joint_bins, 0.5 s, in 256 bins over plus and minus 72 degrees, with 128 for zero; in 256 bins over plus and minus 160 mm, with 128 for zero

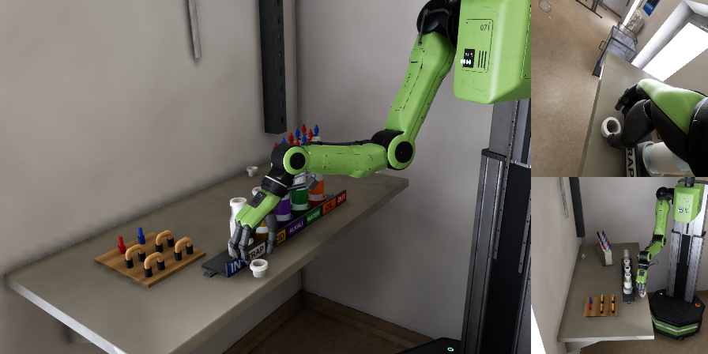R joints 25 -7 75 -65 -11, 624 -79 837, 0 0 -100, 98 20 0, 48, tips 15 16 124, 24 79 125, 6 80 125, -10 40 66. Torso joints 755. Base. Camera 942 805 1344, -34 -88 -33, -93 38 -4

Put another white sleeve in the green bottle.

127 128 122 135 129 127 128 126 128 128 128 128 128 128 128 128 128 128 128 128 128 128
